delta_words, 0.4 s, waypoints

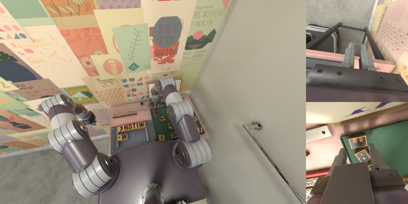R 20 832 532, 0 100 -1, 99 0 15, 58. L -503 817 359, 0 100 0, -20 0 98, 17. Base. Head -12 54. Camera 901, 0 82 58, 100 0 0

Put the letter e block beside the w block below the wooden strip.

R right 5 down 45 away 5 ccw 1 L left 1 B500500500
